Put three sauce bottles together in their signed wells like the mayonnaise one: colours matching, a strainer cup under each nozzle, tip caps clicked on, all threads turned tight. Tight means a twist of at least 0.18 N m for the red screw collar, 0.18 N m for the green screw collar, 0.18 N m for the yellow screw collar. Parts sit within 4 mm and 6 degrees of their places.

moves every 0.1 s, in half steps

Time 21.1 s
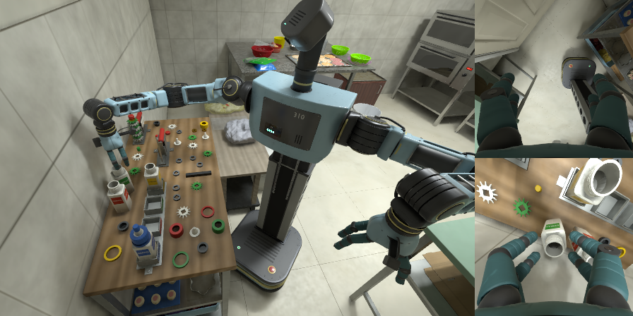C542 R389652408500600500558500418045t519469631i519531631m481531631r481469631e439609466 L582624306500600500417500556112t519566631i519434631m481434631r481566631e650588334

R502532500t500501500m500499500
R502542500
R502540502
R500534502
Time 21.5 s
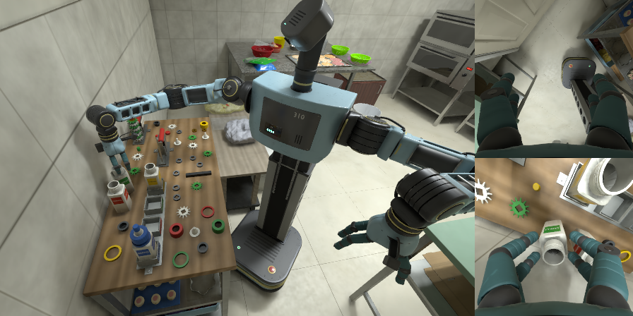C542 R389658408499600500558500418044t519470631i519531631m481531631r481469631e439610466 L581624306500600500417500556112t519566631i519434631m481434631r481566631e650588334

R500520502
hold
R502504502
hold
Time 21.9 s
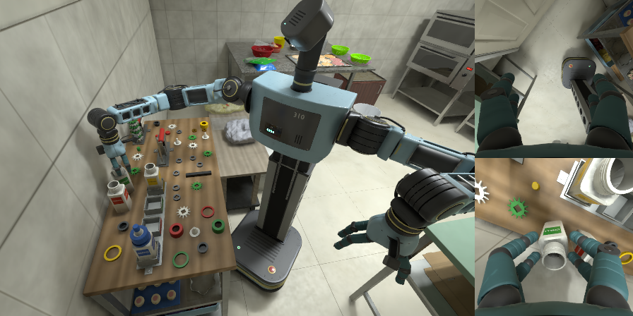C542 R389660408499600500558501418044t519470631i519531631m481531631r481469631e439611466 L582624306500600500417500556112t519566631i519434631m481434631r481566631e650588334

hold
R502498502
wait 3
R502498502500502500500t500506500i500494500m500494500r500506500
Rt500512500i500488500m500488500r500512500
Rt500512500i500488500m500488500r500513500
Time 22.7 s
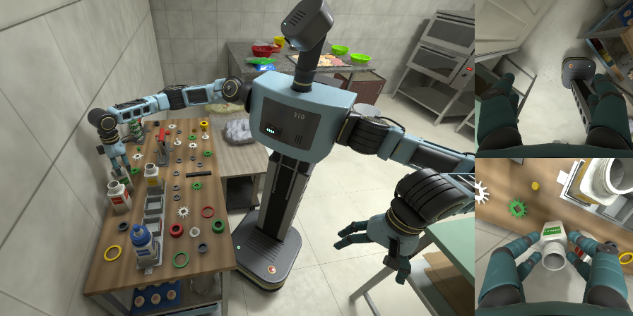C542 R389660408499600500557501418035t519475631i519526631m481526631r481473632e439611466 L582624306500600500417500556112t519566631i519434631m481434631r481566631e650588334

Rt500507500r500508500
Rt500499499i500497498m500495498r500506497
Rt500502498i500493496m500488496r500513495
Rt500507497i500487494m500481493r500521492
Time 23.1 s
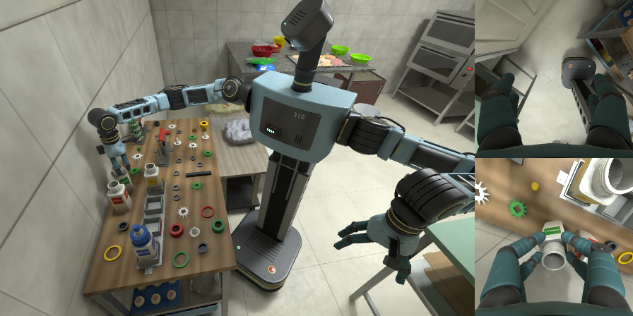C542 R389660408499600500557501418020t519481630i519518630m481525631r481475631e439611466 L582624306500600500417500556112t519566631i519434631m481434631r481566631e650588334

R502498502500502500500t500508497i500487495m500480493
R502486502t500505498i500492497
R502468502500506500500
R502434502500510500500
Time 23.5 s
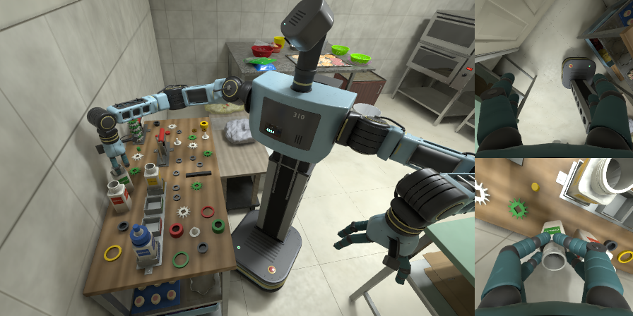C542 R389659408499600500556501417002t519488627i519506625m481525631r481476631e439611466 L581624306500600500417500556112t519566631i519434631m481434631r481566631e650588334

R502402502500514500500
R506374499500518500500
R509360496500520500500e486460478
R521360490500520500500e486454478
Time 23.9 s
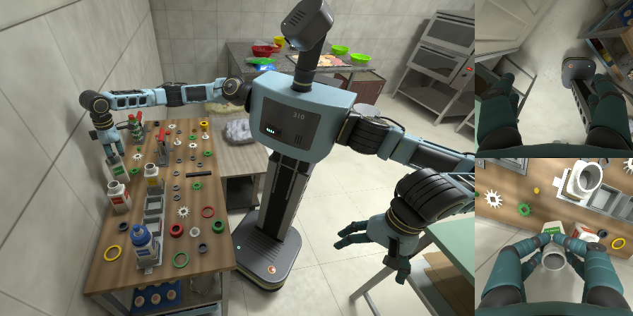C542 R390641408499600500548500413002t519488627i519506625m481525631r481476631e438607464 L581624306500600500417500556112t519566631i519434631m481434631r481566631e650588334

R533366482500520500500e486444480
R550388471500520498500e489442486
R566410462500520498500e492446489
R588442449500520498500e494460491
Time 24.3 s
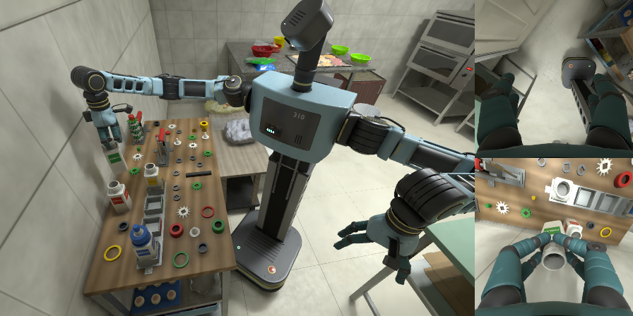C542 R396622403499600500538500408002t519488627i519506625m481525631r481476631e436598462 L581624306500600500417500556112t519566631i519434631m481434631r481566631e650588334

R606468436500520498500e496476487
R617496428500520498500e497492482
R621518425500520498500e495502474
R609542431498520498500
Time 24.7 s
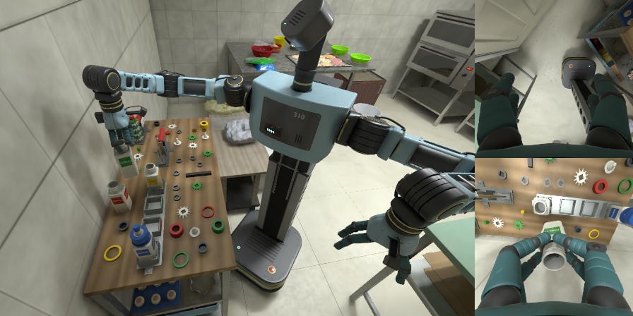C542 R413619393499600501528501404002t519488627i519506625m481525631r481476631e435595459 L582624306500600500417500556112t519566631i519434631m481434631r481566631e650588334

R595564442498520498500
R572590459498520498500
R552608470500520498500
R532610484500520498500
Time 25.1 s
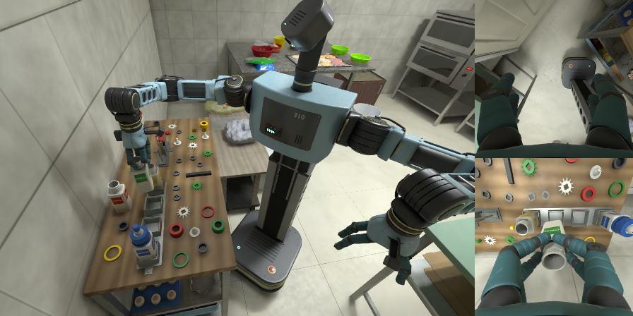C542 R425631385499600501517501401002t519488627i519506625m481525631r481476631e435598457 L582624306500600500417500556112t519566631i519434631m481434631r481566631e650588334

R517600493498520498500
R508574499498516498500
R504550501498512498500
R502526502
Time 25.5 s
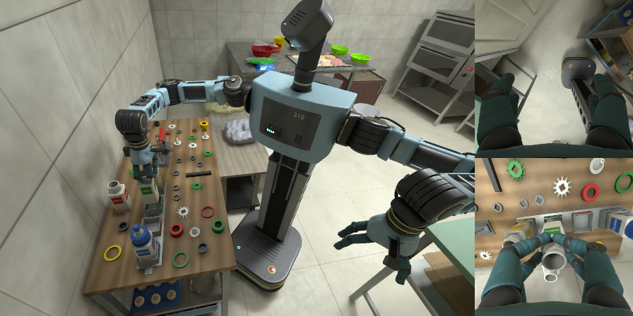C542 R427645383500600500507500400002t519488627i519506625m481525631r481476631e435601459 L582624306500600500417500556112t519566631i519434631m481434631r481566631e650588334

R502512502500504500500
hold
R502502502
hold
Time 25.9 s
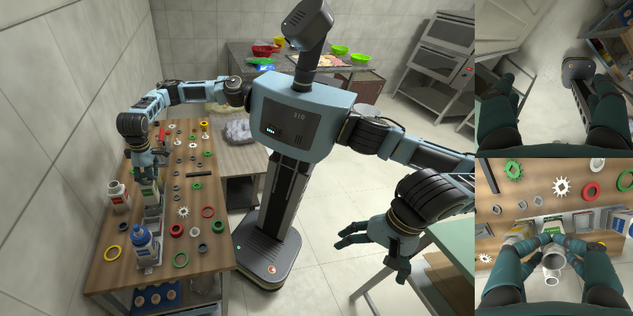C542 R427646383500600500505500400002t519488627i519506625m481525631r481476631e436602459 L582624306500600500417500556112t519566631i519434631m481434631r481566631e650588334

hold
hold
hold
hold
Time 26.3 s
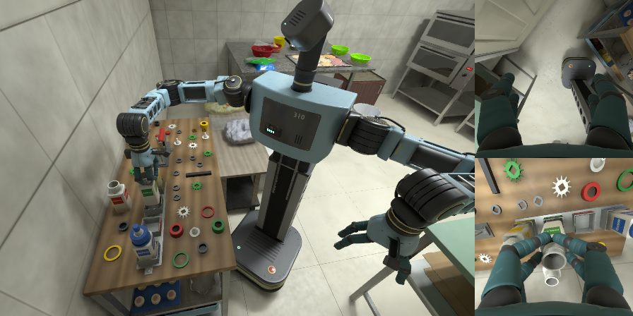C542 R427647383500600500505500400002t519488627i519506625m481525631r481476631e436602459 L582624306500600500417500556112t519566631i519434631m481434631r481566631e650588334

hold
hold
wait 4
R500500502498502500500
R500502502498506500500
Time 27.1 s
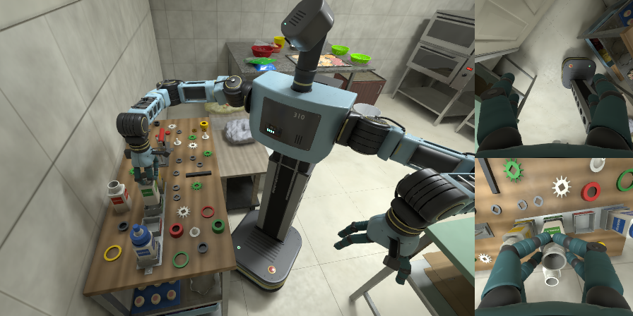C542 R427647383500600500505500400002t519488627i519506625m481525631r481476631e436602459 L582624306500600500417500556112t519566631i519434631m481434631r481566631e650588334

R500508502
R500512502498504500500
R500522502
R500528502
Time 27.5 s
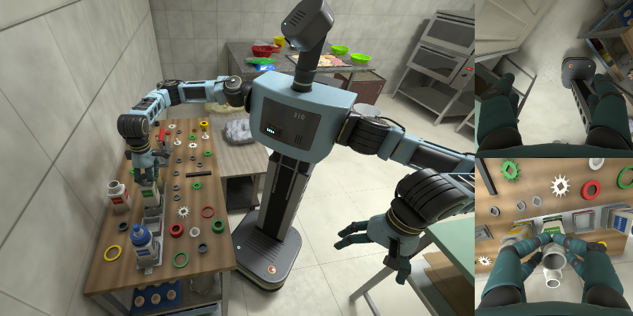C542 R427649383500600499503499400002t519488627i519506625m481525631r481476631e436602459 L582624306500600500417500556112t519566631i519434631m481434631r481566631e650588334

R502534502
R502536502
R502536502
R500534502
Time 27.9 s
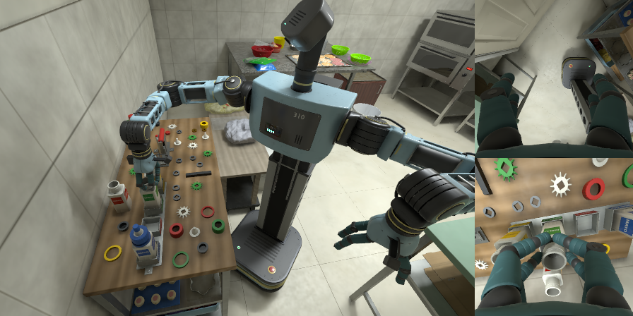C542 R427654383500600499503499400002t519488627i519506625m481525631r481476631e436604460 L582624306500600500417500556112t519566631i519434631m481434631r481566631e650588334

R500530502
R500522502
R502514502
R502508502
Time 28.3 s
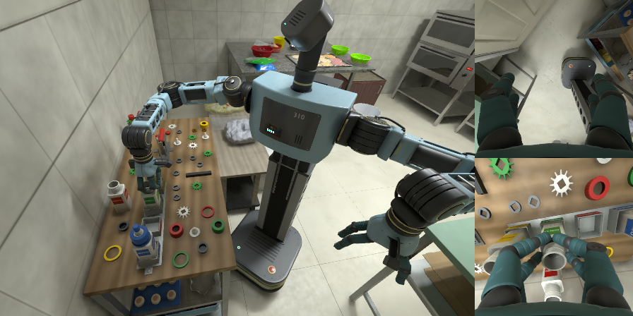C542 R427659383500600499503499400002t519488627i519506625m481525631r481476631e436605460 L582624306500600500417500556112t519566631i519434631m481434631r481566631e650588334

hold
hold
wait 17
R500500502500498500500t500497501i500503502m500484495r500517495
Rt500489503i500514504m500494498r500506498
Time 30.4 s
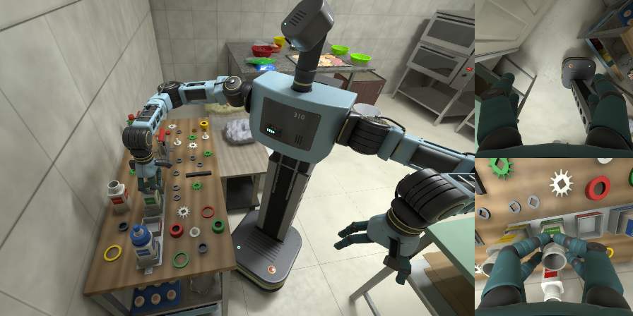C542 R427659383500600499503499400004t519487628i519507626m481525631r481476631e436605460 L582624306500600500417500556112t519566631i519434631m481434631r481566631e650588334

Rt500481504i500524506m500506500r500494500
Rt500482503i500524504m500509500r500491500
Rt500488501i500517502m500509500r500490500
R500496502m500506500r500493500
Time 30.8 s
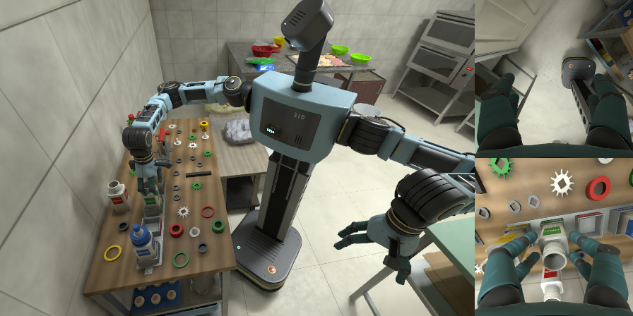C542 R427659383500600499504499400047t519468631i519531631m481533631r481468631e436605460 L582624306500600500417500556112t519566631i519434631m481434631r481566631e650588334

R500486502m500502500r500497500
R502472502502500500500
R506448501502498500500
R512428498
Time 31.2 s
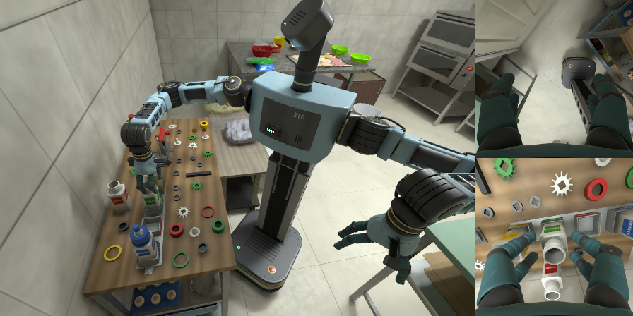C542 R427656383500600500504500400050t519467631i519533631m481534631r481466631e436604459 L582624306500600500417500556112t519566631i519434631m481434631r481566631e650588334

R521424492500496500500
R534434488500496500500
R551462479500496500500e495496474
R564492472500494500500
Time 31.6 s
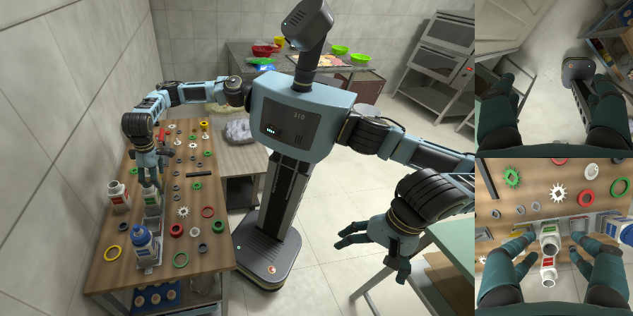C542 R433645381500600500506500400050t519466631i519533631m481534631r481466631e435603457 L582624306500600500417500556112t519566631i519434631m481434631r481566631e650588334

R577526455
R583550442500496500500
R580566425500496500500
R571574410500496500500
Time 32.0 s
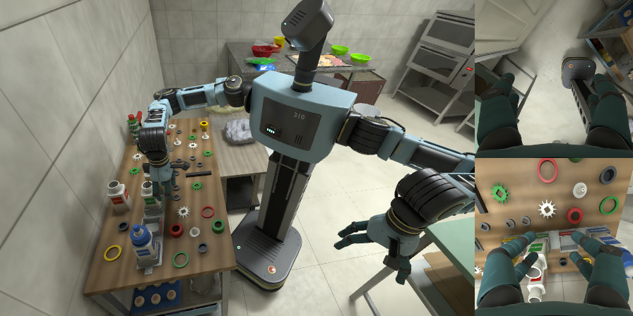C542 R444651373499600500508500400050t519466631i519533631m481534631r481466631e435607448 L582624306500600500417500556112t519566631i519434631m481434631r481566631e650588334

R557578400500494498500
R548578394
R539578389498494500500
R535576388
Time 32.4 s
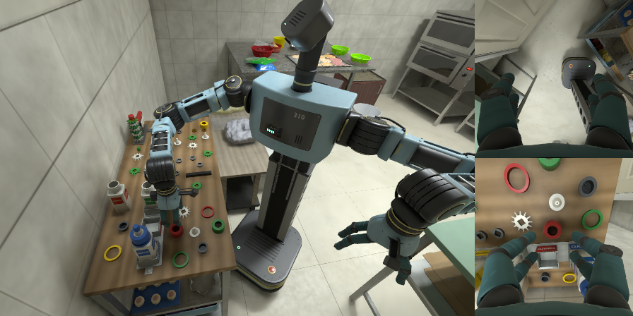C542 R452664356500600501511501401050t519466631i519533631m481534631r481466631e440614431 L582624306500600500417500556112t519566631i519434631m481434631r481566631e650588334

R531574391496494501500
R530568397
R525560412498494500500
R520548429
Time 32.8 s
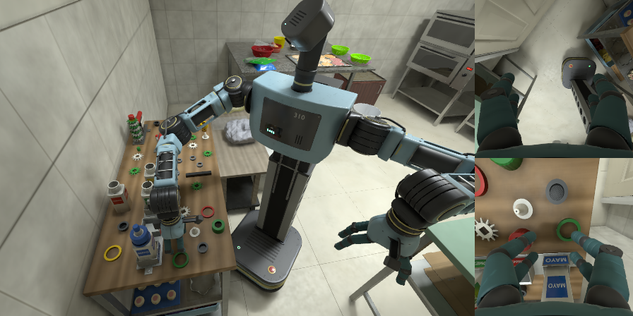C542 R458676337501600501514501401050t519466631i519533631m481534631r481466631e448618415 L582624306500600500417500556112t519566631i519434631m481434631r481566631e650588334

R513534449498496502500
R508524468
R503512483496498501500
R501506494
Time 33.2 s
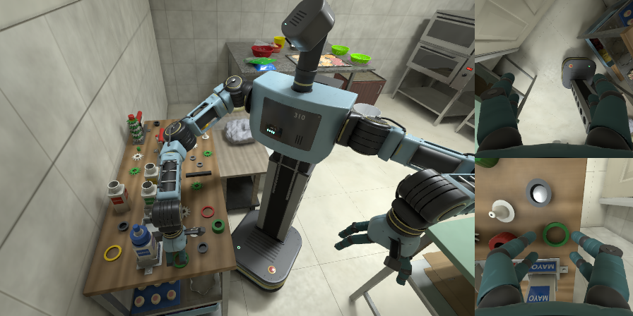C542 R459680331500600500516500401050t519466631i519533631m481534631r481466631e453619408 L582624306500600500417500556112t519566631i519434631m481434631r481566631e650588334

hold
hold
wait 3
R498498502
R497498505
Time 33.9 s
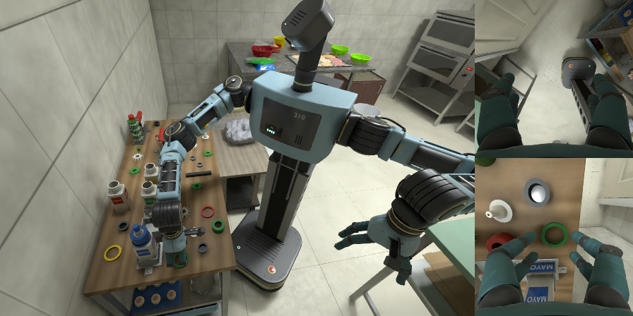C542 R459680331500600500516500401050t519466631i519533631m481534631r481466631e453619408 L582624306500600500417500556112t519566631i519434631m481434631r481566631e650588334

hold
hold
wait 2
R500506500r500501500
R500514500502500500500
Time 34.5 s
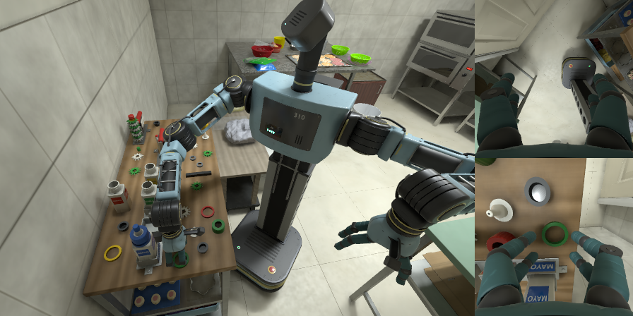C542 R459680331500600500516500401050t519466631i519533631m481534631r481466631e453619408 L582624306500600500417500556112t519566631i519434631m481434631r481566631e650588334

R500528500
R500536502e510504490
R498542502
R498542502
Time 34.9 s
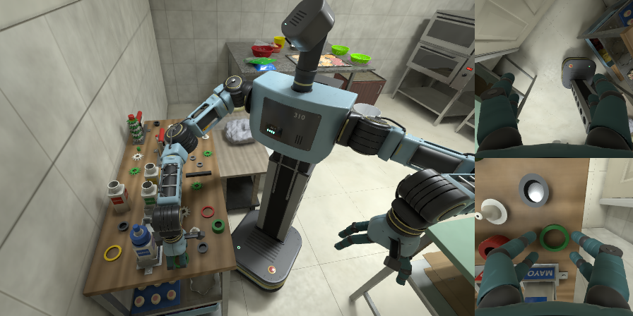C542 R459685331500600501516501401050t519466631i519533631m481534631r481467631e455620407 L582624306500600500417500556112t519566631i519434631m481434631r481566631e650588334

R501538504
R501530504
hold
R498508502
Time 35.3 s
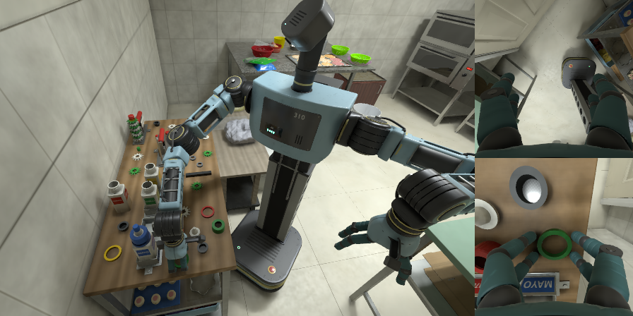C542 R459690331500600501516500401050t519466631i519533631m481534631r481466631e456622406 L582624306500600500417500556112t519566631i519434631m481434631r481566631e650588334

hold
hold
hold
Rt500511500i500489500m500489500r500511500
R498504502500502500500t500506499i500491499m500491499r500509499
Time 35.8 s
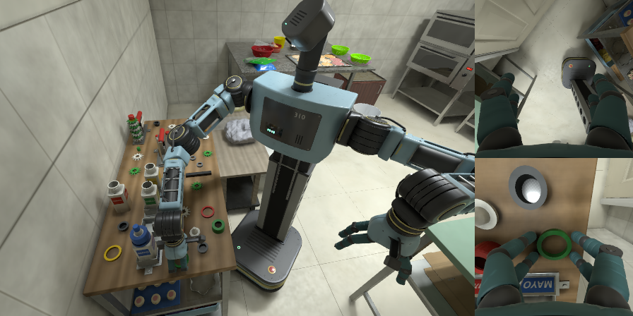C542 R459690331500600500516500401050t519467631i519533631m481533631r481466631e456622406 L582624306500600500417500556112t519566631i519434631m481434631r481566631e650588334

Rt500512497i500481496m500481496r500519496
Rt500516495i500475492m500474492r500526492
hold
R499502506m500477493
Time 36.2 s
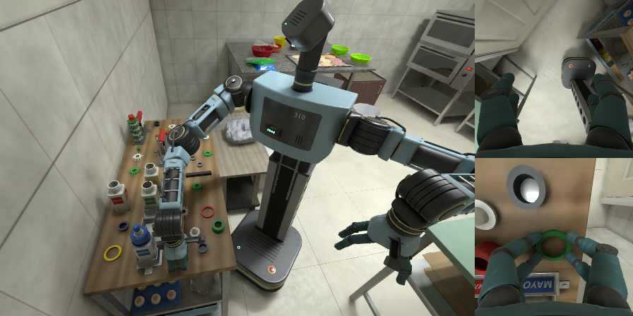C542 R459691330500600500515500401035t519474630i519525630m481526630r481474630e457622406 L582624306500600500417500556112t519566631i519434631m481434631r481566631e650588334

R499492506
R499474508500500500500
R497444515
R494414525498502500500
